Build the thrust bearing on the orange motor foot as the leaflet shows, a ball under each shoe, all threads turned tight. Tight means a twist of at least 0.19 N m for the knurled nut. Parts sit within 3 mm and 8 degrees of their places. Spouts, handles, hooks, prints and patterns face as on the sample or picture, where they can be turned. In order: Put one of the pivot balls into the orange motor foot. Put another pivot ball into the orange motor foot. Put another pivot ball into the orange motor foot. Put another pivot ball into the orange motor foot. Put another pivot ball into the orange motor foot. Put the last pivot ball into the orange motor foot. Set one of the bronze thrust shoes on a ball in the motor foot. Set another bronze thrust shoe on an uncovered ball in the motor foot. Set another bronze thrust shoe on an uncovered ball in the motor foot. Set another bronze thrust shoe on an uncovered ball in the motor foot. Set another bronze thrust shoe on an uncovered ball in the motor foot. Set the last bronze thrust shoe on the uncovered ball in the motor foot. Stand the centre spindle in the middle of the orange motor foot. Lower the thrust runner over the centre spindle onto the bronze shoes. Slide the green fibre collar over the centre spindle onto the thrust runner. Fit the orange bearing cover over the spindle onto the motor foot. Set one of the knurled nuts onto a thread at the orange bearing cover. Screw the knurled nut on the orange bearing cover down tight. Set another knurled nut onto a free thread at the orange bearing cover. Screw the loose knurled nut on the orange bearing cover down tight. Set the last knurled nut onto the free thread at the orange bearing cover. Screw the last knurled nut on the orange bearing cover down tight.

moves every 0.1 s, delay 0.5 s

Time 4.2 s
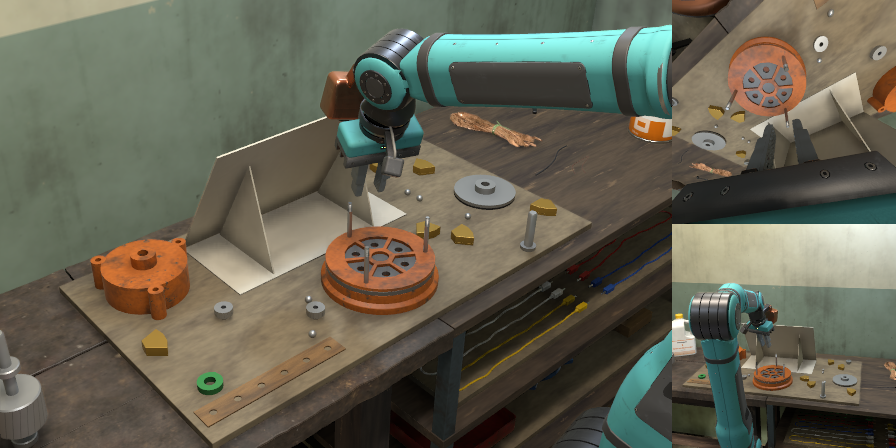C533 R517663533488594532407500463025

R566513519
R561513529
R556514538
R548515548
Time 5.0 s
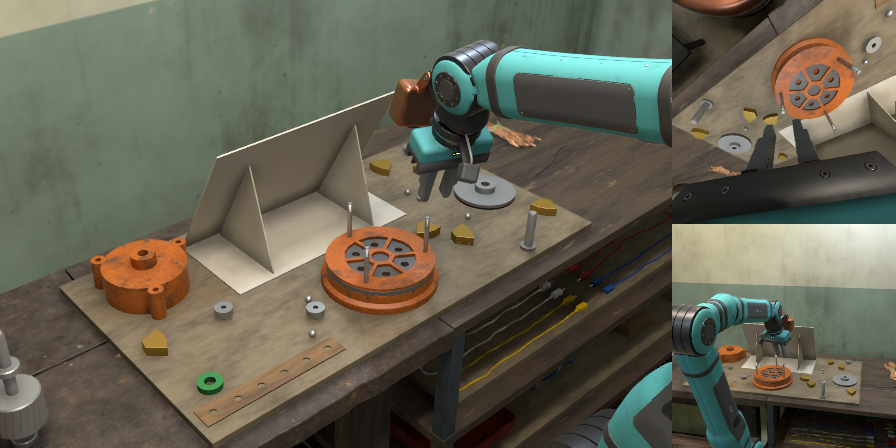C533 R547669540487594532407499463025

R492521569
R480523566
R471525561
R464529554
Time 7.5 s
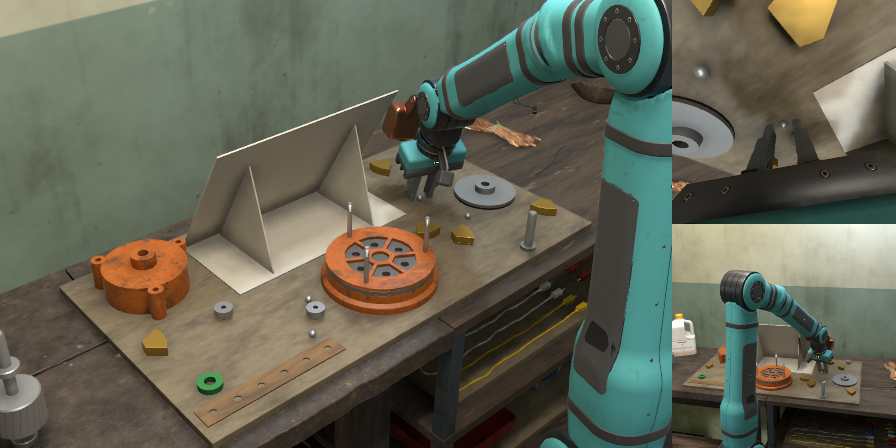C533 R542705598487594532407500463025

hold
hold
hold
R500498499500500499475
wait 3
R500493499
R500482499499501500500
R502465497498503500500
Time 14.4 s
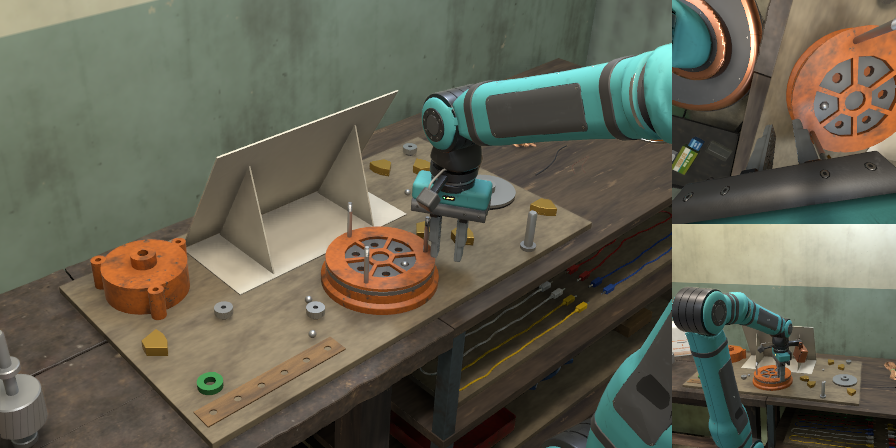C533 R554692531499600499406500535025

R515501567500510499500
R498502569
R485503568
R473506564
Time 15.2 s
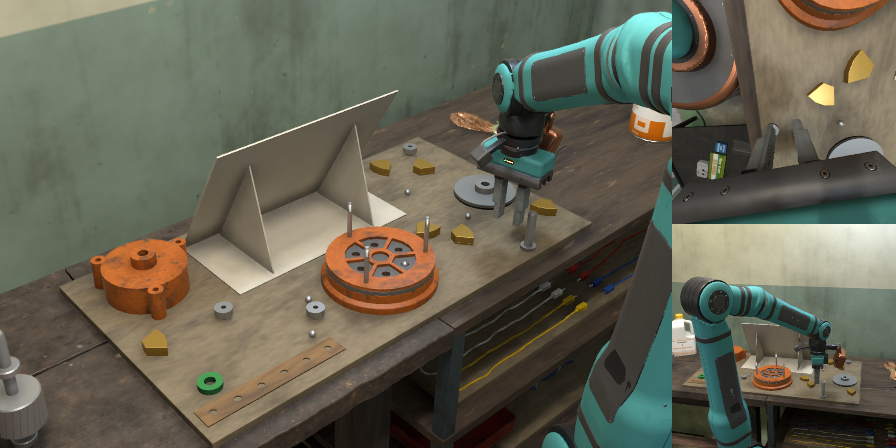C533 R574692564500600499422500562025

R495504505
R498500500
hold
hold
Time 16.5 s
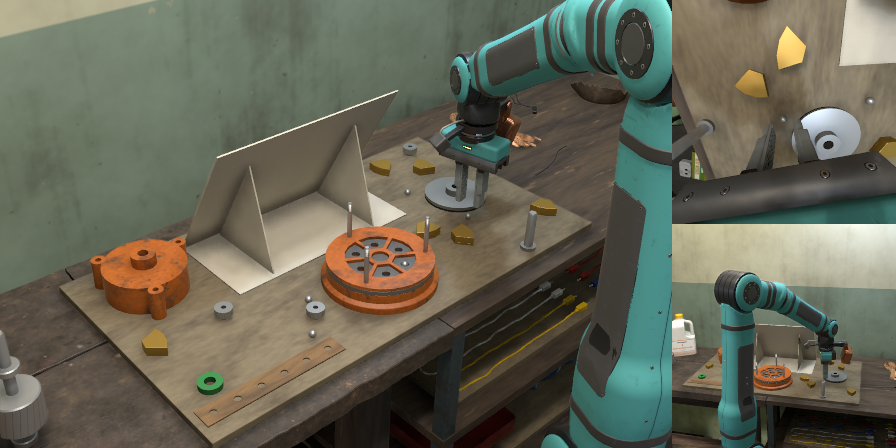C533 R563700582501600500422501562025

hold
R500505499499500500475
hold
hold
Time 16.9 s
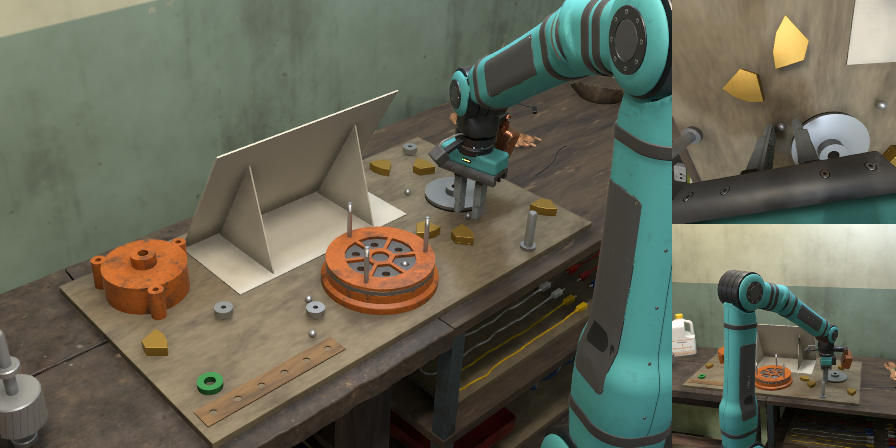C533 R563704582500600501422499562025

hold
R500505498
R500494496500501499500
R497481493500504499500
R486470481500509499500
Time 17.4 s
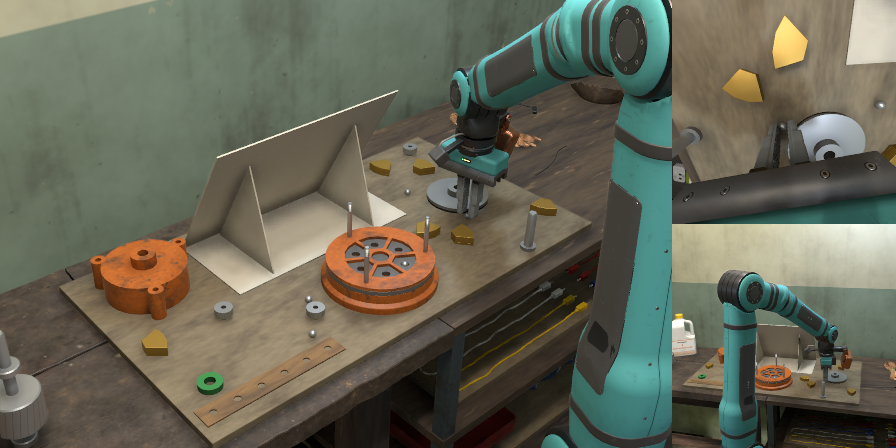C533 R563704582499600501422499562000

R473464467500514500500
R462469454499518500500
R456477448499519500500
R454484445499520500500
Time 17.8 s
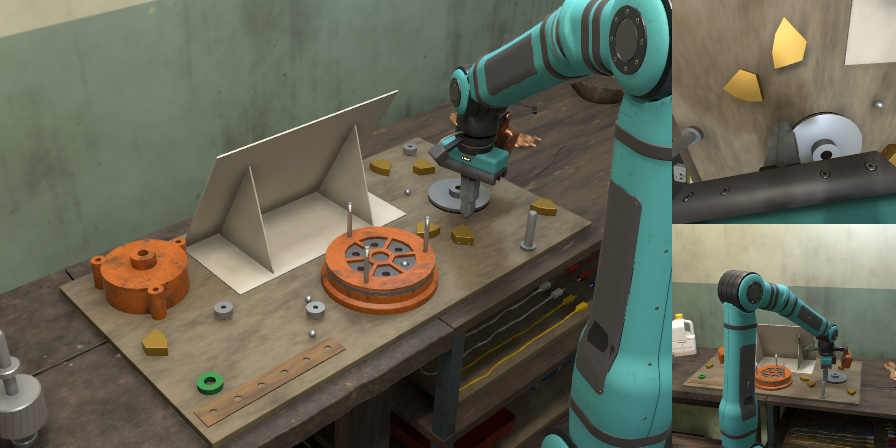C533 R563704582500600500422500563000

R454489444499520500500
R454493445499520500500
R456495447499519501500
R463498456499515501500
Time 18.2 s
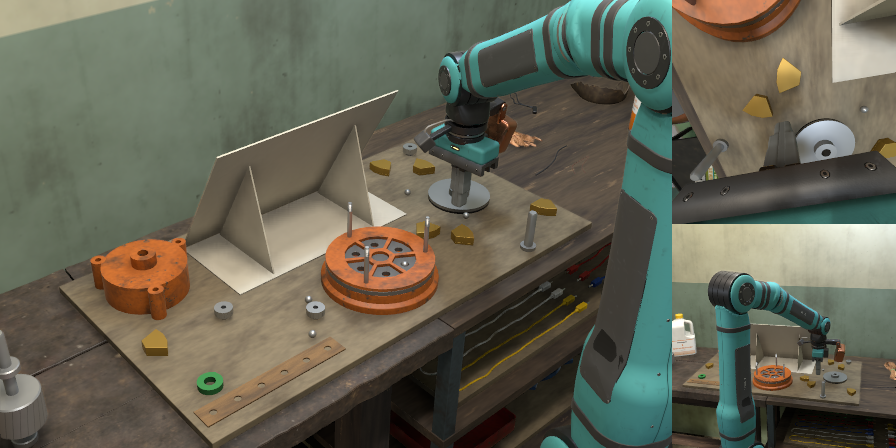C533 R554693571500600500433500574000

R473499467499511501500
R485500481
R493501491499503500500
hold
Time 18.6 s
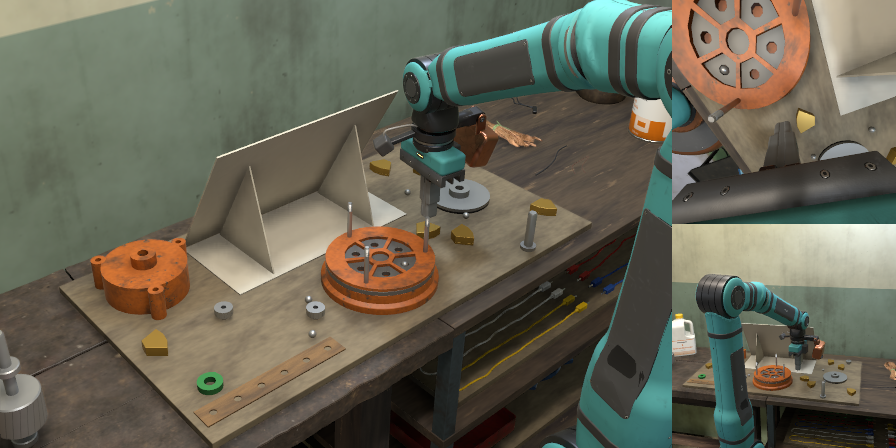C533 R539690554501600500452501587000

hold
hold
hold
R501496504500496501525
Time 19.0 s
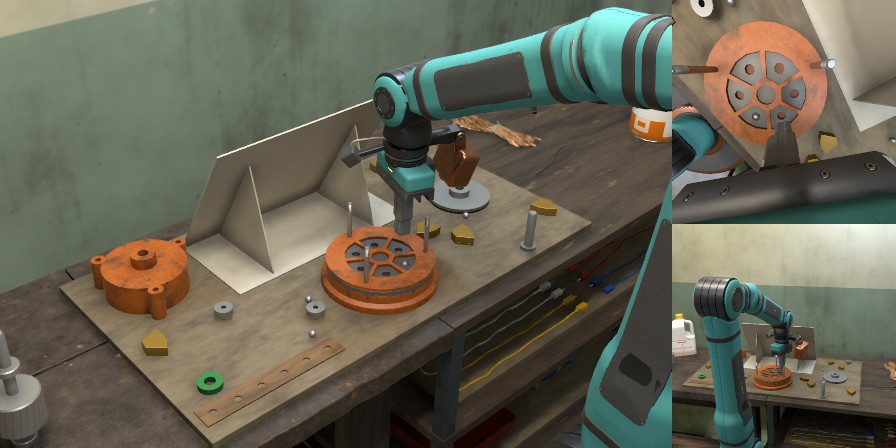C533 R531690543501600499463501593000

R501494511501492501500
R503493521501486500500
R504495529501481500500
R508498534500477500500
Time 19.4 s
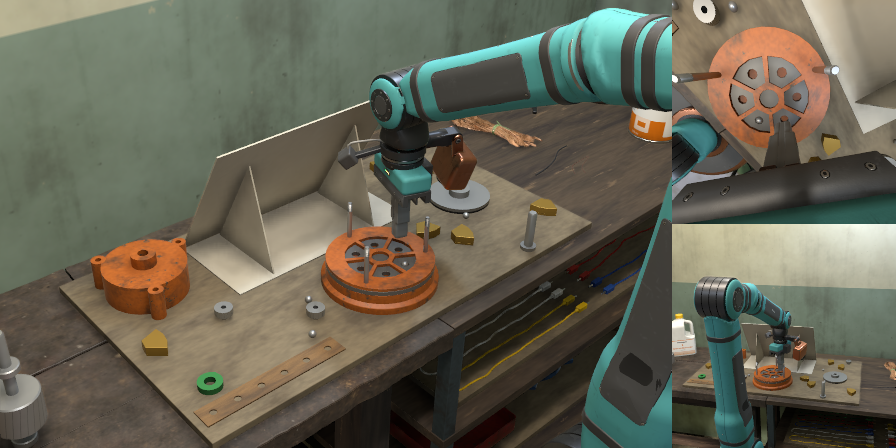C533 R530690543501600499463501593000

R511500535500476500500
R515501534500476500500
R517502533501476500500
R520503531501476500500
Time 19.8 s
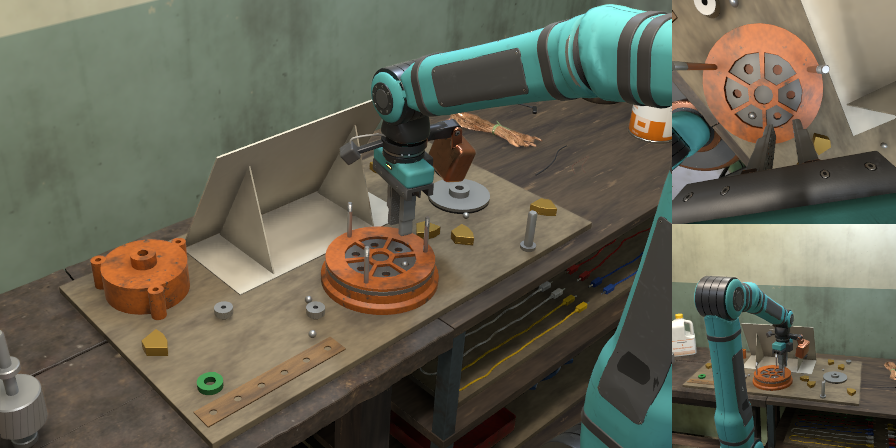C533 R531689548500600499451501587025

R522503530501476500500
R524504528500477500500
R526504526500477500500
R528505524500476500500
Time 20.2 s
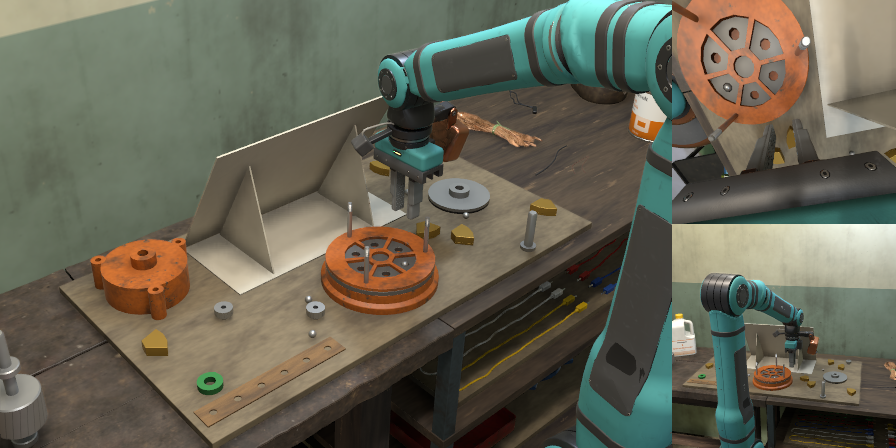C533 R535689560500600499429501571025

R529506523501476500500
R531506520501476501500
R532507518501476500500
R532508514501477500500
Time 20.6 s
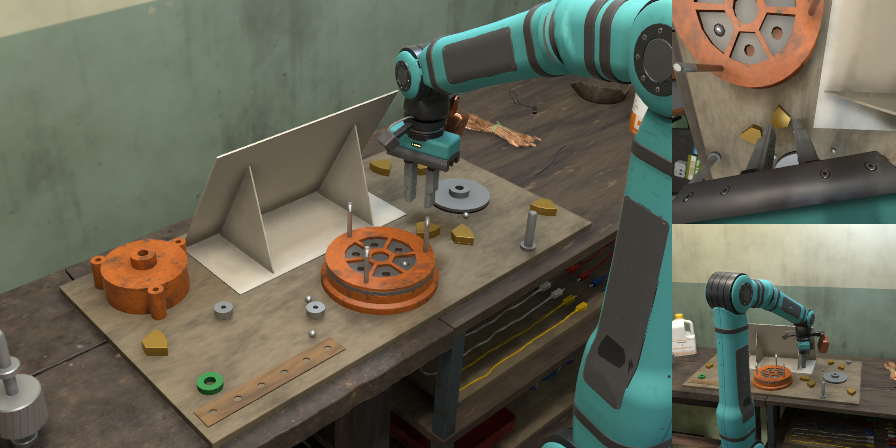C533 R542691570500600499413501549025

R531510511501478500500
R525510507500482500500
R518509504500486500500
R510505501
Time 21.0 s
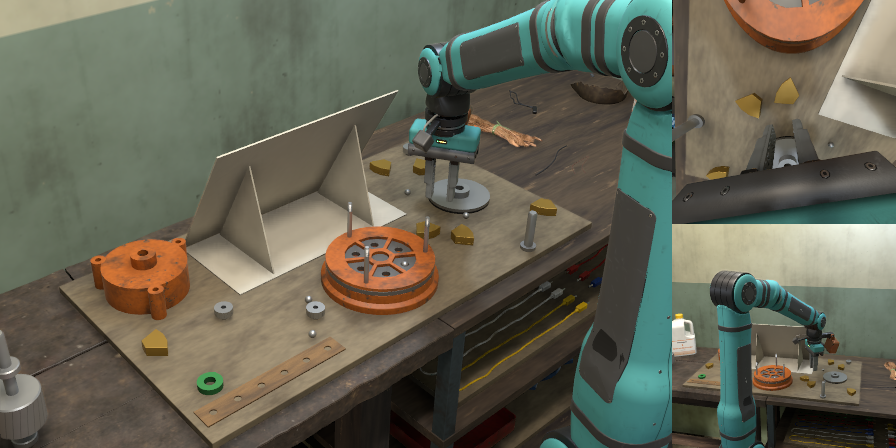C533 R552693577499600499403500523025

hold
hold
R500499499
hold
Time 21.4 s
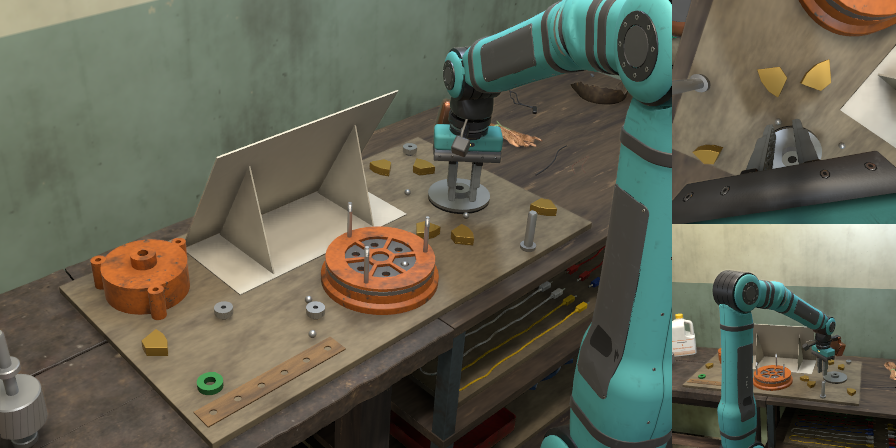C533 R561697581499600499400499501025

hold
hold
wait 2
R499499498
hold
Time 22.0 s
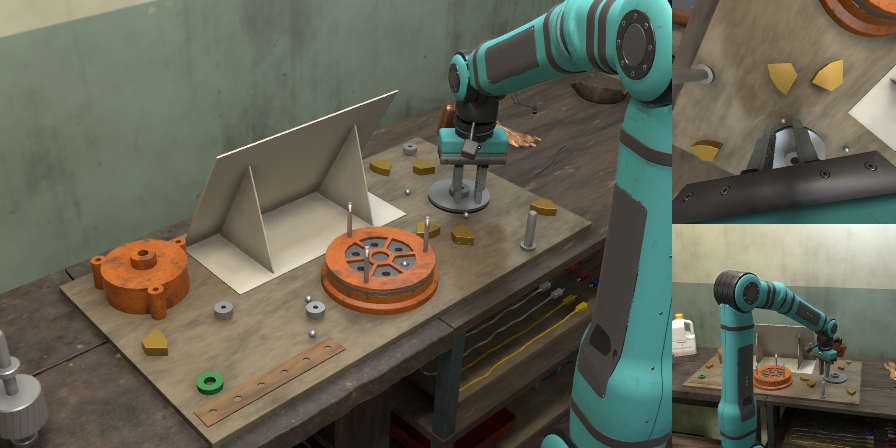C533 R562697581500600500400500498025

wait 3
R502505501501499500500
R502512502
R502519503
R501520502
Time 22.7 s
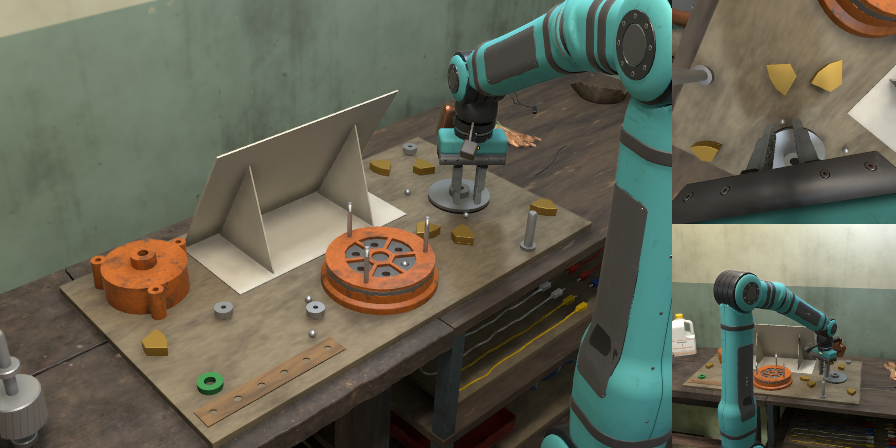C533 R562697581500600500400500498025

R501517500
R500511499
R500506499
hold
hold
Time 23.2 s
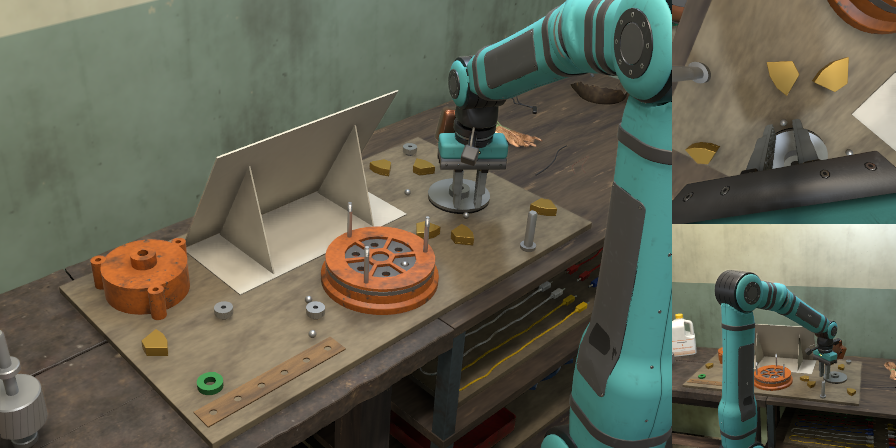C533 R562702582500600500400500497025

hold
hold
R500498499500500500475
hold
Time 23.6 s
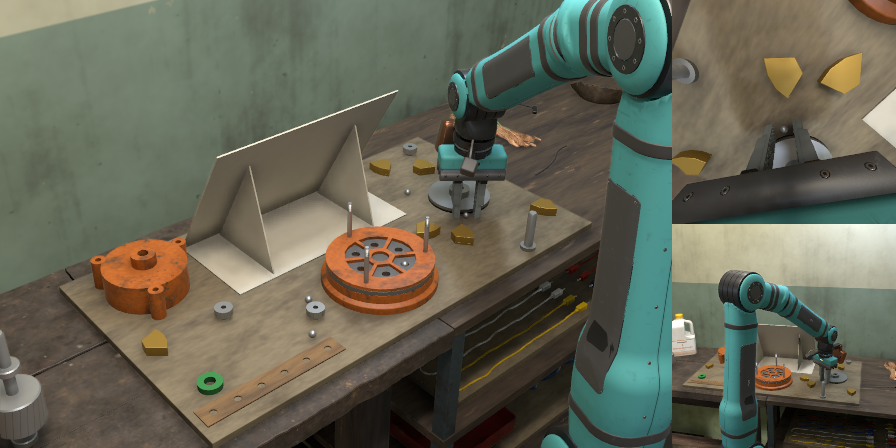C533 R562706582500600500400500497025

hold
hold
R500493498
R498482497500502500500
R491472488500506500500
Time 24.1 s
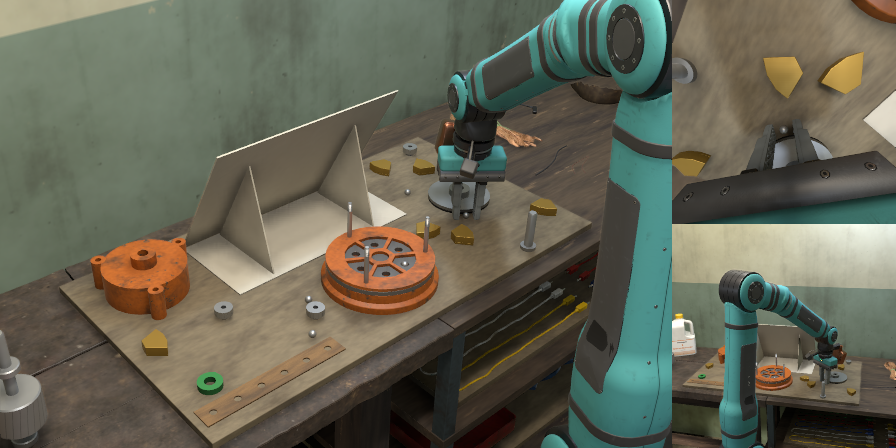C533 R562706582500600500400500497011

R479465475500512499500
R468466461500516499500
R460471451500519500500
R457479446500520500500
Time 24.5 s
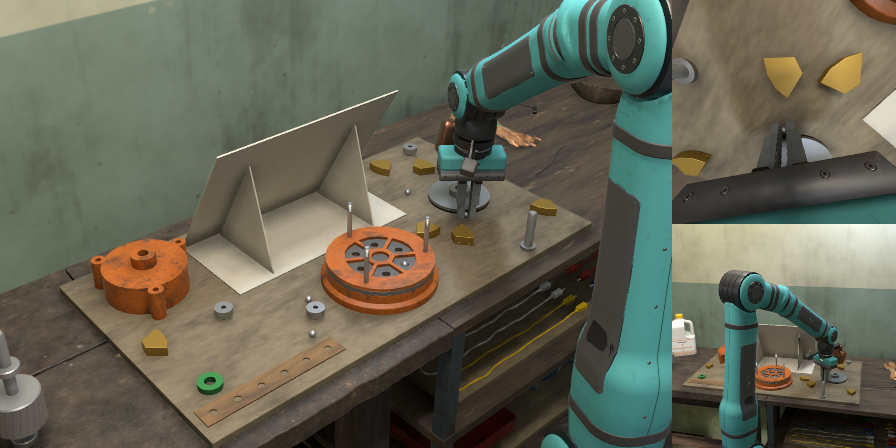C533 R562704582500600500400500497009

R455486445500520501500
R454490445500520500500
R455493445499519501500
R460496451499517500500
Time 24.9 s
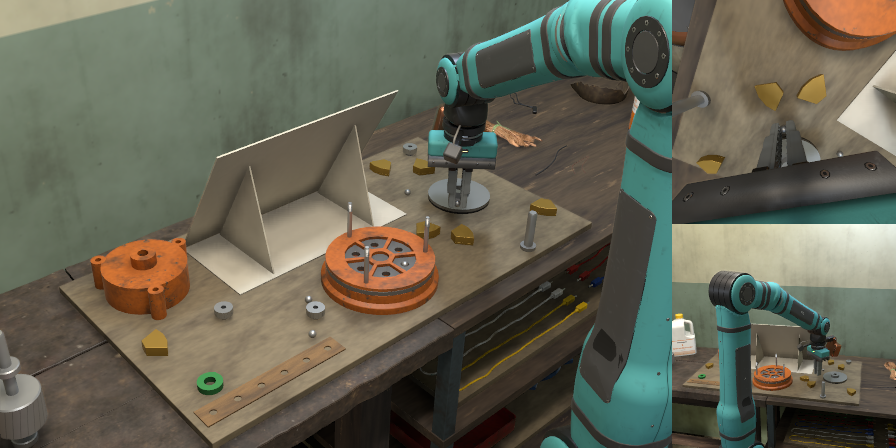C533 R554694572501600500401501513008

R469498461499514501500
R479500474499509501500
hold
hold
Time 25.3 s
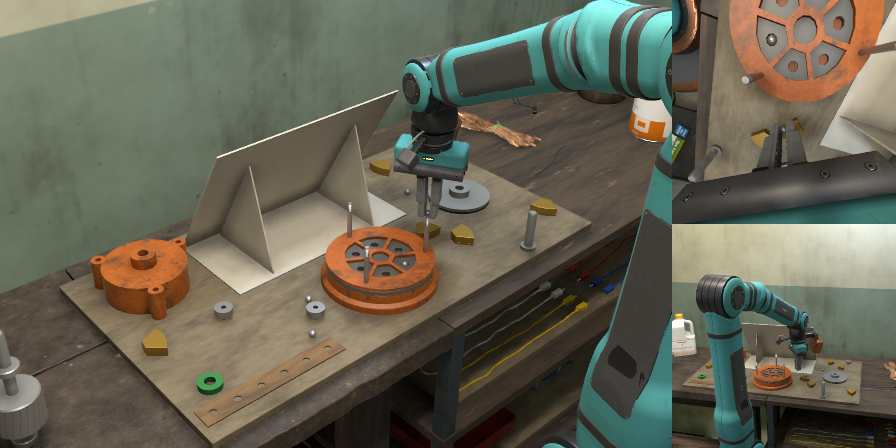C533 R539690554501600501406501535008

R500500498500501500500
hold
R500499499
hold
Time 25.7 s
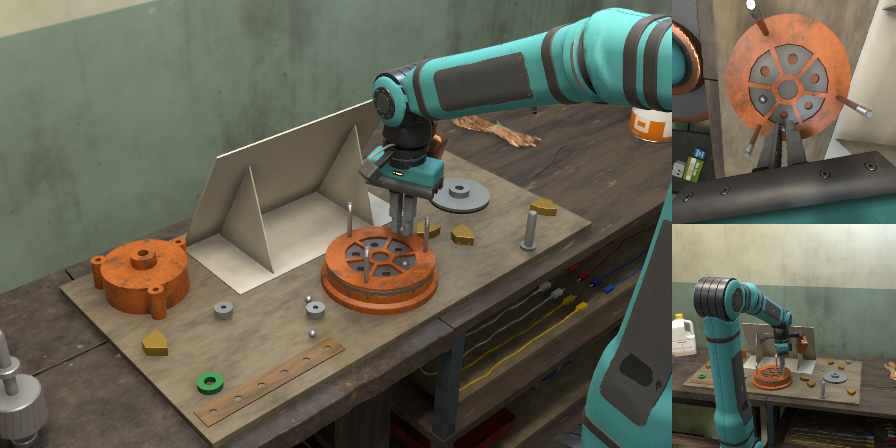C533 R531690543500600500412500547008

R500499500
R500503500
R501508500
R501512500
